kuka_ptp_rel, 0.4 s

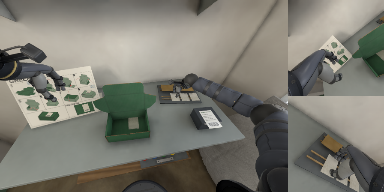R joints 62 53 -70 86 47 -59 48, 645 -333 899, 0 0 -100, 99 -15 0, 40, tips 15 20 124, 21 75 126, 4 74 125, -12 75 121, -27 76 109. L joints 83 61 -47 128 76 -104 57, 447 249 1175, 0 0 -100, -100 0 0, 40, tips 15 -19 124, 24 -74 125, 6 -74 125, -10 -40 66, -21 -39 60. Torso joints 713. Base. Camera 131 -13 1427, 70 -11 -71, -16 -99 0

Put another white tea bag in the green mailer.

R: PTP_REL {A1 -1.60, A2 1.27, A3 0.00, A4 2.62, A5 -2.53, A6 0.60, A7 2.94}
R: GRIP(37.8)
R: SET_thumb({thumb_x 0.2, thumb_y 2.7, thumb_z -0.8})
R: SET_index({index_x 0.0, index_y -2.0, index_z -1.0})
R: SET_ring({ring_x 0.0, ring_y -3.0, ring_z 0.0})
R: SET_little({little_x 0.7, little_y -3.5, little_z -0.6})
L: PTP_REL {A1 0.09, A2 -0.14, A3 -0.03, A4 0.00, A5 -0.01, A6 -0.13, A7 0.10}
L: GRIP(39.9)
